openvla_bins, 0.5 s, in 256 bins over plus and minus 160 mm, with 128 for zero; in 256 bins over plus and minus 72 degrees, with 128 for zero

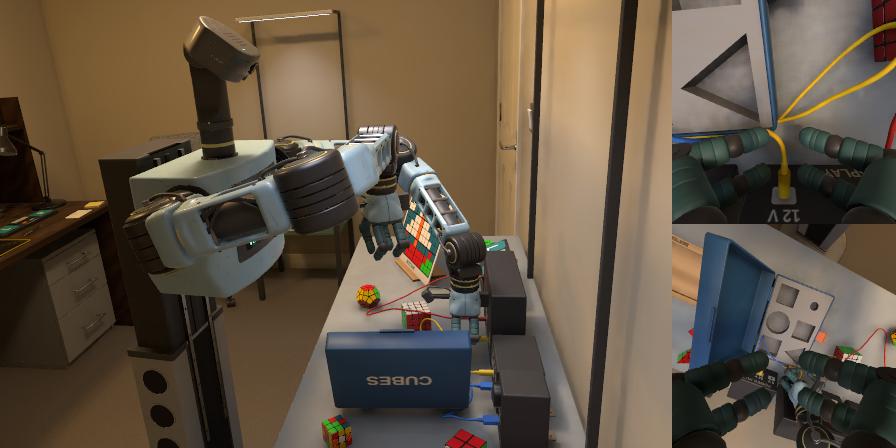R 92 66 1061, 8 95 32, -24 -29 93, 23, tips 19 -20 109, 19 19 109, -19 20 109, -19 -20 109. L 284 262 1232, 7 94 32, 19 -33 92, 23, tips 19 19 109, 19 -19 109, -19 -19 109, -19 20 109. Base. Camera 701, -8 -94 -32

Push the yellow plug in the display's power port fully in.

128 128 128 128 128 128 52 128 128 128 128 128 128 128 128 128 128 128 128 128 128 128 128 128 128 28 128 124 128 128 132 128 128 132 128 128 124 128 128 128 128
